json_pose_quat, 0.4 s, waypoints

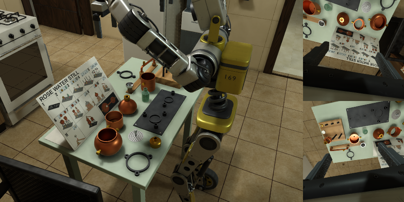R 304 -155 536, 0 0 -100, 0 100 0, 110. L 455 151 509, 0 0 -100, 0 100 0, 110. Base. Camera -114 1033 945, 30 -72 -62, -92 -39 0
{"right": {"position": [0.304, -0.155, 0.536], "rotation": [0.000, 0.000, -1.000, 0.000], "gripper": 0.110}, "left": {"position": [0.455, 0.151, 0.509], "rotation": [0.000, -0.001, 1.000, 0.000], "gripper": 0.110}, "base": [0.000, 0.000, 0.000]}

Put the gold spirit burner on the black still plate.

{"left": {"position": [0.446, 0.178, 0.481], "rotation": [-0.026, -0.011, 1.000, 0.000], "gripper": 0.082}}
